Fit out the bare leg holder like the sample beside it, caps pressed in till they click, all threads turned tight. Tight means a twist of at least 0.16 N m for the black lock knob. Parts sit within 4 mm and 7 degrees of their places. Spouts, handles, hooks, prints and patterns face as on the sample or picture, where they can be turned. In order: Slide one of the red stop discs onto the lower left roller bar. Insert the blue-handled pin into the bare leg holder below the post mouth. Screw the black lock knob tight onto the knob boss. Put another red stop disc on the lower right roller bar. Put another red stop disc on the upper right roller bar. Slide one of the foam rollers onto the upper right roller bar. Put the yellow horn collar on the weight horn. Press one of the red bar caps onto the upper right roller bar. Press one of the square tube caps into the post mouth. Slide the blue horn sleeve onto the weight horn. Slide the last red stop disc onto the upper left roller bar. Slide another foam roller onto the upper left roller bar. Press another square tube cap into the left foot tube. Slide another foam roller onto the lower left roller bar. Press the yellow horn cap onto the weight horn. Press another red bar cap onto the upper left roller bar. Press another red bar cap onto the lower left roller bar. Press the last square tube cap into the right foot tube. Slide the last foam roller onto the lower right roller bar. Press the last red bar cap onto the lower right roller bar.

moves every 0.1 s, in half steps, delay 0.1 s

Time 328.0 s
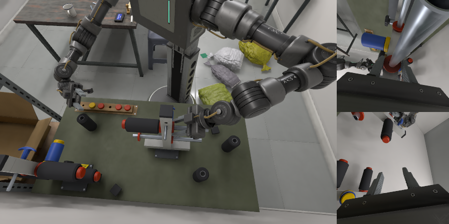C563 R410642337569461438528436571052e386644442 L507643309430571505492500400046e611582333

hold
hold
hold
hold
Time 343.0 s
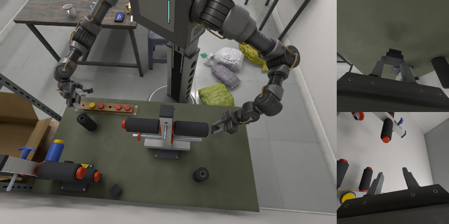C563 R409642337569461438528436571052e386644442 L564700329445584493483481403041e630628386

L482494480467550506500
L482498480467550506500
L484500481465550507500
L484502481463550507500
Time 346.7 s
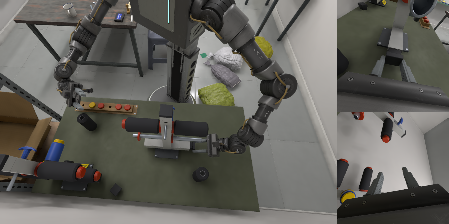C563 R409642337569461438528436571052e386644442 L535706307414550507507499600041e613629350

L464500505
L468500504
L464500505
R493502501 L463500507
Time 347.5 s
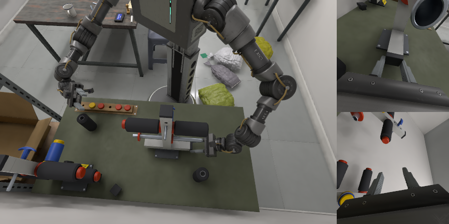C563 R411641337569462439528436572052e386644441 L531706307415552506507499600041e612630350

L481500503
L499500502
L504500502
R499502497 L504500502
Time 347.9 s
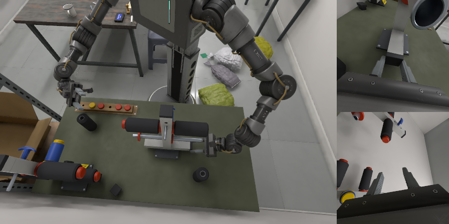C563 R409642338568461438528436571052e385644442 L531706307415552506507499600041e613629350

hold
R509498495 L502500501
L504500502
hold
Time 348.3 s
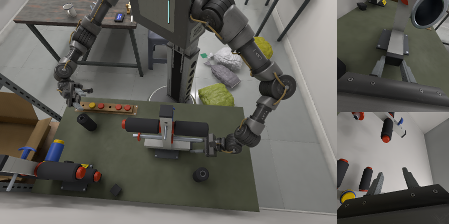C563 R409642337568461438528436571052e386644442 L531706307414551506507499600041e612629350

hold
L506500502501500503515
L506500502
L506500502
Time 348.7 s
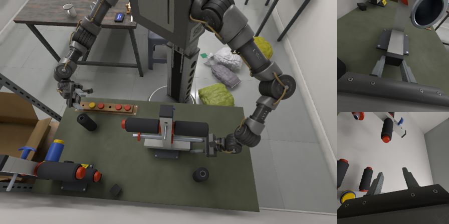C563 R409642337569461438528436571052e386644441 L531706307414551506507499600041e613629350

R499500502
R497500503 L498498499499502502500
hold
L503498499
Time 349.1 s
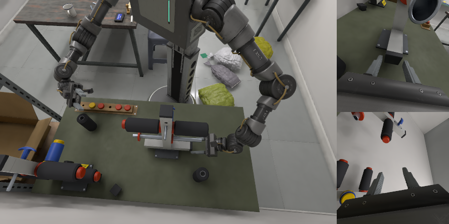C563 R410642337569461438528436571052e386644441 L532706308414550507508500600056e613629350

L515498500
L533492492501496498525e514490508
L552484482501490498500
L566472464500480496500
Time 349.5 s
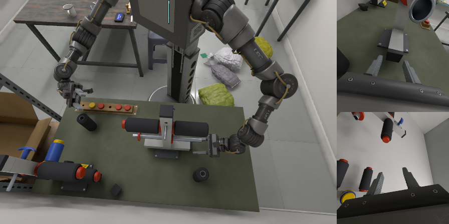C563 R409642337569461438528436571052e386644442 L536705306414551506506499600060e614628350

L575454444501470492500
L564434427501460492500
L543416416501452492500e538460533
L513406408501448492500e527478530
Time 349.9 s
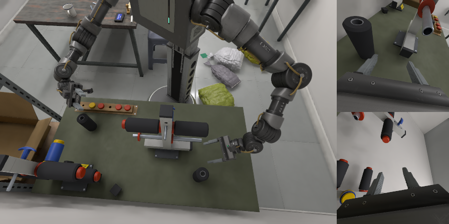C563 R409642337569461438528436571052e386644442 L550695295417555487484499599081e622619355

L484404405500446494500e513492516
L458422412499448497500
L441450422498450499500
L440480439498460499500
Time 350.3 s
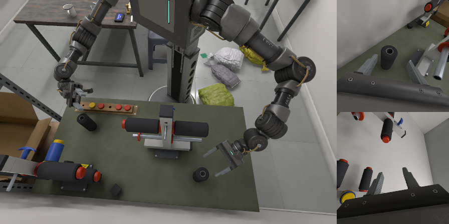C563 R409642337569461438528436571052e386644442 L546678277430558459449499586081e625617358

L452500459498472499500
L470508479499484502500
L485506494
L497502501500498500500
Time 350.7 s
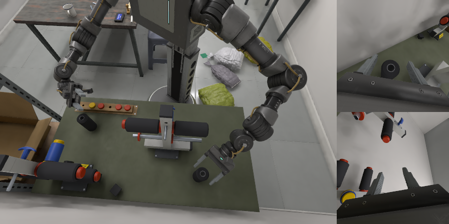C563 R409642337569461438528436571052e386644442 L538678269438558447435499576081e619622353

hold
hold
L498512499
L498524499498502499500
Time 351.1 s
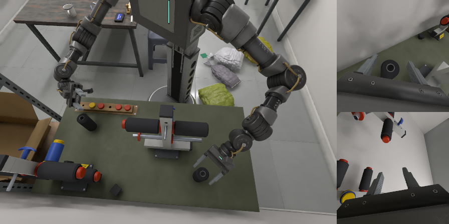C563 R409642337569461438528436571052e386644442 L538678269438558447434500575081e619623354

L500542500
L502554501
L500556500
L500550500
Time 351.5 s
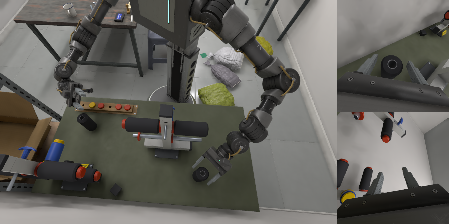C563 R409642337569461438528436571052e386644442 L537687269438558447435500576081e617628354

L500538500
L499526502
hold
L502504501
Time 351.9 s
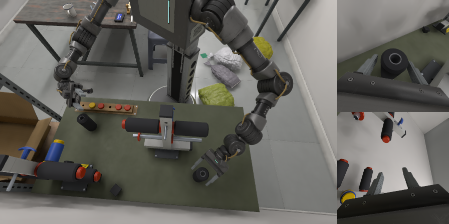C563 R409642337569461438528436571052e386644442 L537694269438557447435500576081e614633355

hold
L500500500
hold
L500498500500502500460
L500500500500502500460
L500500500500500500460
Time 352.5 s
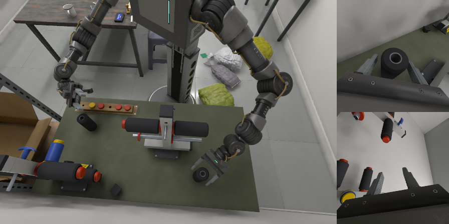C563 R409642337569461438528436571052e386644442 L537694269438557447435500576081e614633355

L499500502500500500460
L499498502500500500460
L500498500500500500490
L500492500500500500490
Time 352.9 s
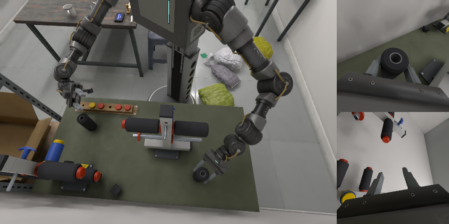C563 R409642337569461438528436571052e386644442 L537694269438557447436500576057e614633355

L502480501500498500490
L507466505501496507500
L513456510505490515500
L523456518508482527500e527502545
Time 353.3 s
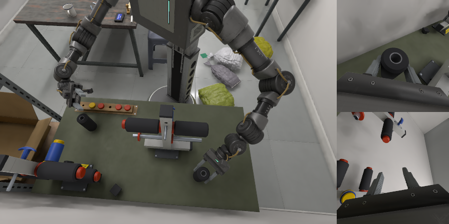C563 R409642337569461438528436571052e386644442 L538690269438557446434499575057e616631355

L538462524512474539500
L549476528514470546500
L554482526516470552500
L554486526515472554500
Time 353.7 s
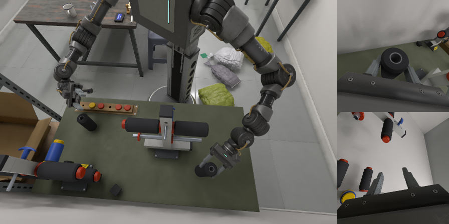C563 R409642337569461438528436571052e386644441 L545683273434546440426477563057e621633367

L554490526517474554500
L554492531516476556500
L551492534516480556500
L547492538518482557500
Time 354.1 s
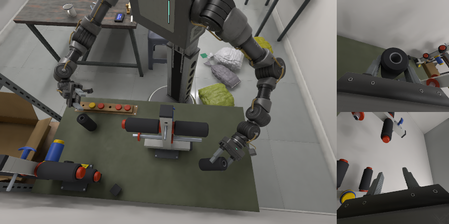C563 R409642337569461438528436571052e386644441 L556681279432527432432443545057e621642384

L540492544517486559500
L529490551517488559500
L521488556517490559500
L511486558515492558500
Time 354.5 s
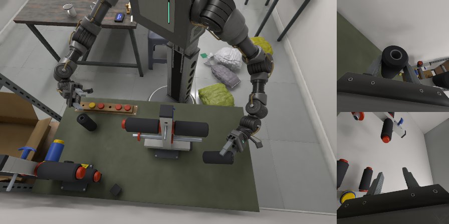C563 R409642337569461438528436571052e386644441 L564679288433508426457415530056e617649400

L503486557513496557500
L498486549511498548500
L496490535508500533500e466524540
L496494520505500519500
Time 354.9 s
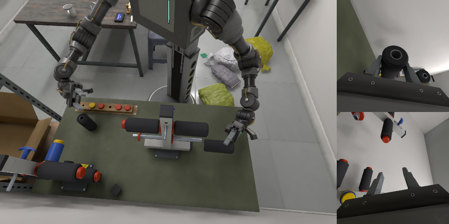C563 R409642337569461438528436571052e386644441 L565676299436490424492402520056e610656413

L499496508503500510500
hold
L500500500
hold
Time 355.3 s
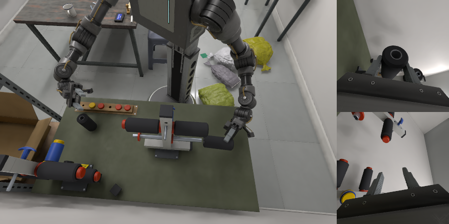C563 R409642337569461438528436571052e386644441 L565675302437486423501402517056e607658417

hold
L501500503500498500500
L501500507499494502500
L503502510499492502500
L503500510499492502500
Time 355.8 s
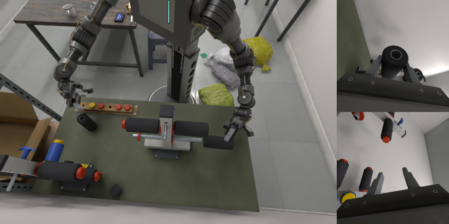C563 R409642337569461438528436571052e386644441 L565676303439485422501402518056e606659418

hold
hold
hold
L496500500
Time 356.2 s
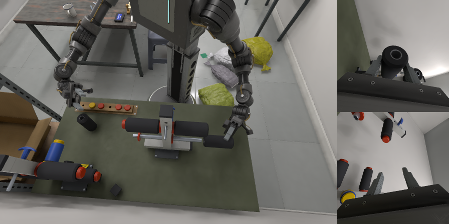C563 R409642337569461438528436571052e386644441 L566676304442485420501402518056e604659420

L493500501
L484500502
L478498502
L464498503
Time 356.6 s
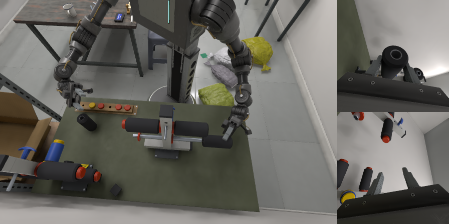C563 R409642337569461438528436571052e386644441 L563676304441485420501402518056e604660420

L451500504
L432500507
L417500507
L406500509
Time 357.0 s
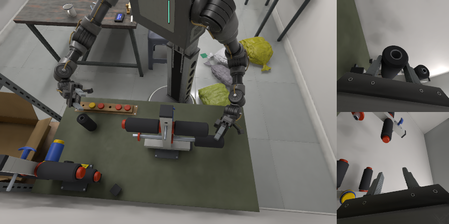C563 R409642337569461438528436571052e386644441 L552676304442485420501402518056e600663421

L406500509
L415500507
L429498506
L450500506
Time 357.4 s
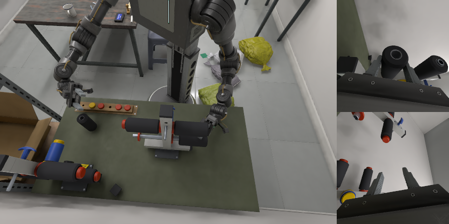C563 R409642337569461438528436571052e386644441 L534676306442485420501402518056e590668422

L472500504
L488500502
hold
hold
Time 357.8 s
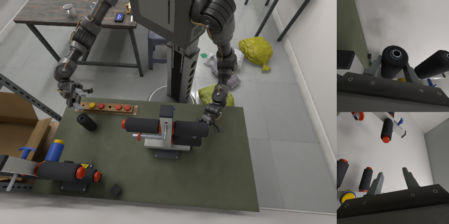C563 R410642337569461438528436571052e386644441 L529676306442485420501402518056e587670422

hold
R491508505501500509506 L496500500500500500515
R485520511505502519500
R472534521507504535500
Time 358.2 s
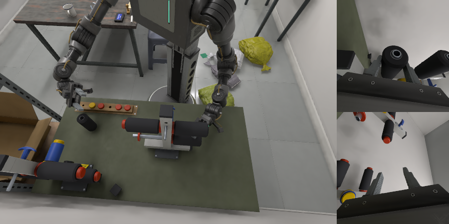C563 R409643338570464438530437571058e385643442 L529676306442485420501402518061e587670422

R462550530511504548500 L500498500
R456556538512500557500
R457564543512498561500 L504500502
R460566546513496564500 L507502505
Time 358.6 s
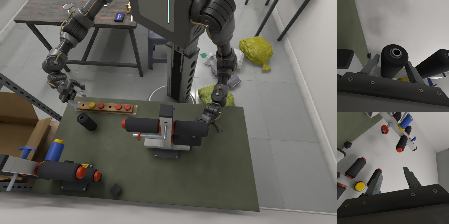C563 R401653344576493436551446567058e376636448 L529676306442485420501402518071e586670422

R463568548513494564500 L512502513
R469570550512490561500 L522504526
R473572550513486559500 L529506535
R477574551515484558500 L534508540
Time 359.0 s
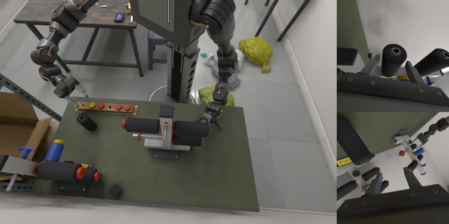C563 R394667354574531440567467566058e366625454 L532677310442485420501402518071e588669424

R479576547515482558500 L534506540
R479580547515480558500 L527506530
R480580544516478556500 L518504520
R479578541518476552500
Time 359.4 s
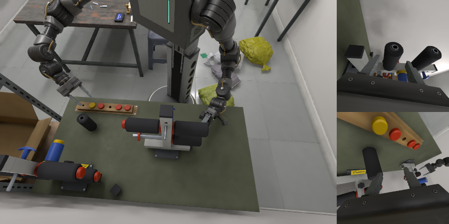C563 R389683364561564454567488573058e363617454 L538678317442485420501402518071e591665432

R481572536519476549500 L503502503
R482556527515480538500
R489536517511486526500
R494518510506492513500
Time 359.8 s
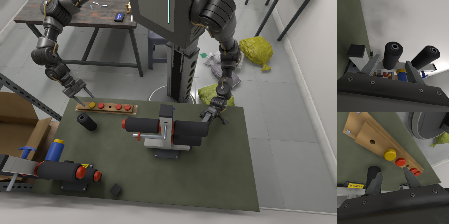C563 R386696370544584470557499582058e364613449 L538678317442485420501402518071e592664433

R498506504502498505500
hold
hold
hold
R501512498
